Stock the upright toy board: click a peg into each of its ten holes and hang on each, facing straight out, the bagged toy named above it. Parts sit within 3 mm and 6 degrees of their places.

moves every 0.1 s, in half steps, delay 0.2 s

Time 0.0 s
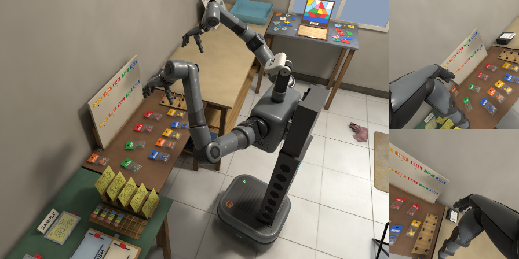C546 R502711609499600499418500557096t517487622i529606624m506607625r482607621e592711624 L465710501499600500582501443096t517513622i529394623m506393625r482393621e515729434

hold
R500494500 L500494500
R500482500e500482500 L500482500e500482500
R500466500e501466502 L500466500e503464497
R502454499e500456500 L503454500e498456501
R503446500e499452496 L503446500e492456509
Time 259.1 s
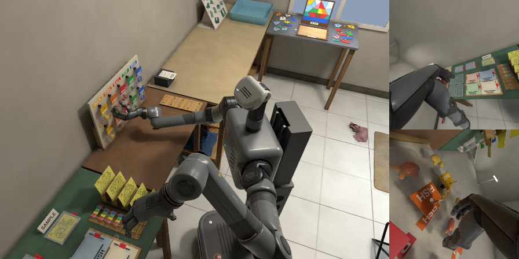C546 R394776557416456533464500407055t516506624i526578626m506577625r485571621e531784550 L470688341500600500599501513096t517513622i529394623m506393625r482393621e554706325

R509498498t501493500i501511500m500512500r499512500
R515498496t501488500i501516500m500517500r498521500
R531500488t501489500i501516500m500517500r498522499
R546506484499498498500t501494499m500510499r499515499
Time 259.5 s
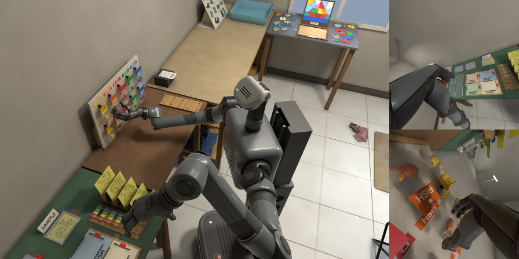C546 R396776556416456533464500407068t516501624i527586625m506585625r485579622e533785549 L470688342500600499599500513096t517513622i529394623m506393625r482393621e554706325

R552530494493492482500t501501500
R550554508488484463500t500502500
R543566514485482453500r500501500
R531566519483486450500
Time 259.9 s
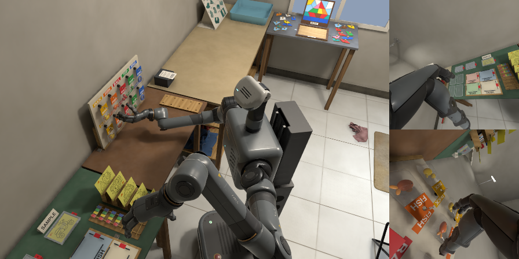C546 R405781554411466531467500405088t517494624i528599625m506599624r483598621e542785551 L470688341500600500599500513096t517513622i529394623m506393625r482393621e554706325

R502550522487492462500
R476530522494496477500
R465512518497498487500
R469504515
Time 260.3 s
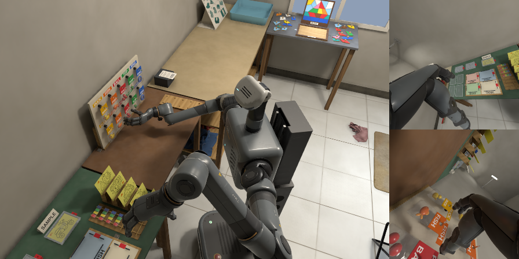C546 R409795558403497524476499403088t517495624i528599625m506599624r483599621e548773564 L471688342499600499599501513096t517513622i529394623m506393625r482393621e554706325

R482500509
hold
hold
hold
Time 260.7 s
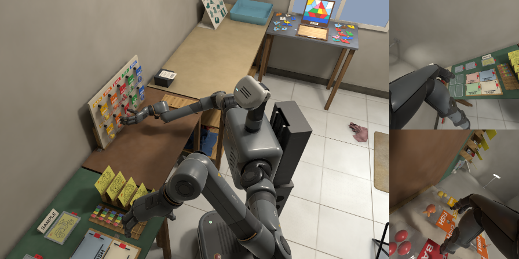C546 R403796561403502524476499403088t517495624i528599625m506599624r483599621e541769566 L470688342500600499599500513096t517513622i529394623m506393625r482393621e554706325

hold
R494498499
R490498500
R490498500
R490498500
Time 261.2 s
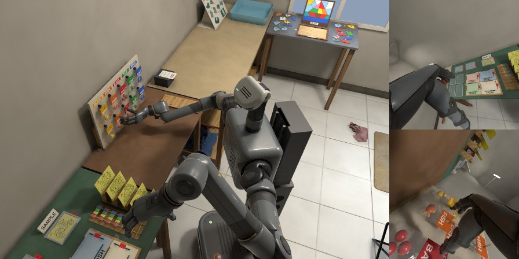C546 R403796561403502524476499403088t517495624i528599625m506599624r483599621e540769566 L470688342500600499599500513096t517513622i529394623m506393625r482393621e554706325

R493498501
R496498501
R498500501
R498500501
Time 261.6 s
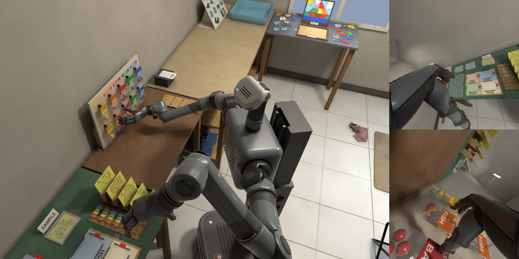C546 R401795561403501524476499403088t517495624i528599625m506599624r483599621e538769565 L470688342500600499599500513096t517513622i529394623m506393625r482393621e554706325

hold
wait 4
R498500501
R497500503
R496500501
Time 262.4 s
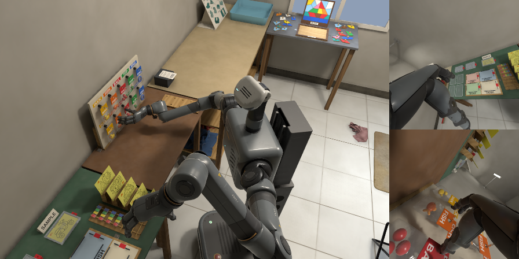C546 R401795561403501524476499403088t517495624i528599625m506599624r483599621e538769565 L470688342500600499599500513096t517513622i529394623m506393625r482393621e554706325

Re495494504
hold
hold
R500500500
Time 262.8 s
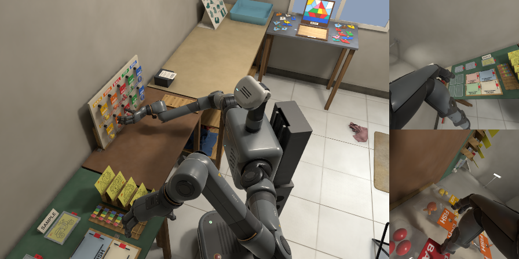C546 R400796561403501524476499403088t517495624i528599625m506599624r483599621e537768565 L470688342500600499599500513096t517513622i529394623m506393625r482393621e554706325

hold
hold
hold
R518498493
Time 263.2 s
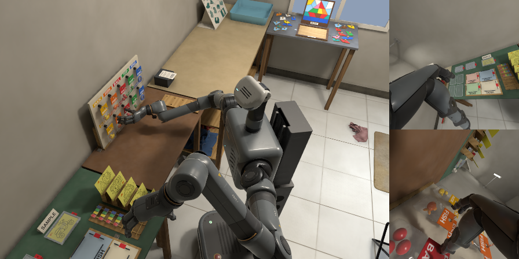C546 R400795561403501524476499403088t517495624i528599625m506599624r483599621e537768566 L470688342500600499599500513096t517513622i529394623m506393625r482393621e554706325

R540496486
R564488474
R582478467
R574476471
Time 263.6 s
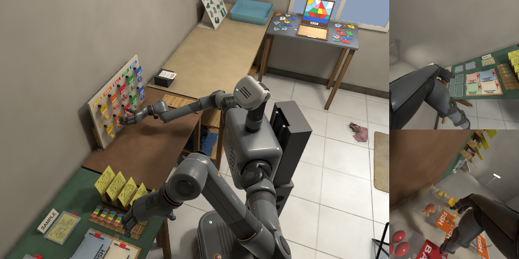C546 R404795560403502524476499403088t517495624i528599625m506599624r483599621e541768566 L470688342500600499599500513096t517513622i529394623m506393625r482393621e554706325

R556480478
R528488487
hold
hold
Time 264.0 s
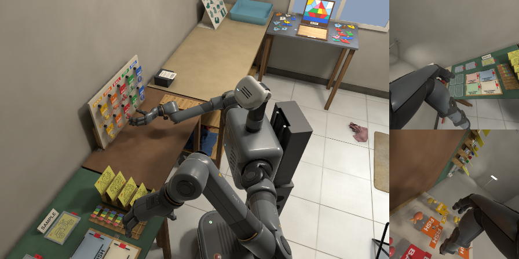C546 R419791554403502524476499403088t517495624i528599625m506599624r483599621e558768566 L471688341500600500599501513096t517513622i529394623m506393625r482393621e554706325

hold
hold
hold
hold
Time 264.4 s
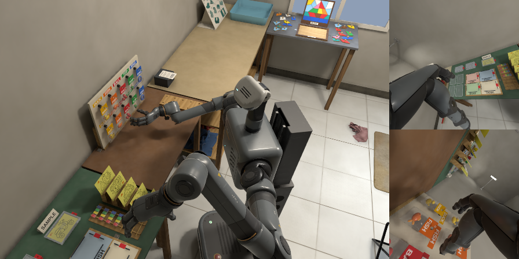C546 R420790553403502524476499403088t517495624i528599625m506599624r483599621e559768566 L470688342500600499599500513096t517513622i529394623m506393625r482393621e554706325

hold
hold
hold
hold
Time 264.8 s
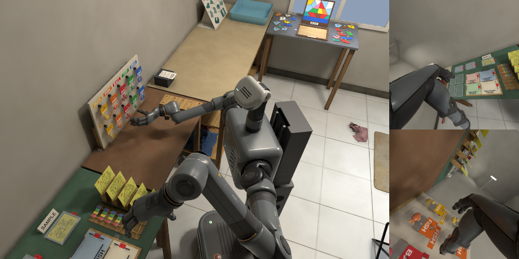C546 R420790553403502524476499403088t517495624i528599625m506599624r483599621e559768566 L470688342500600499599500513096t517513622i529394623m506393625r482393621e554706325

hold
hold
hold
hold
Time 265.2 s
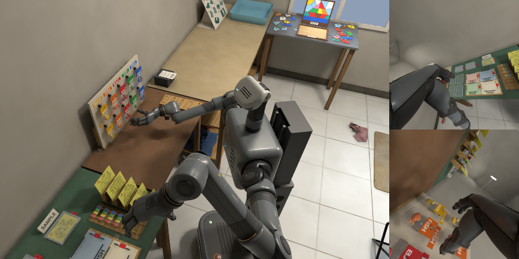C546 R420790553403502524476499403088t517495624i528599625m506599624r483599621e559768566 L470688342500600499599500513096t517513622i529394623m506393625r482393621e554706325

done
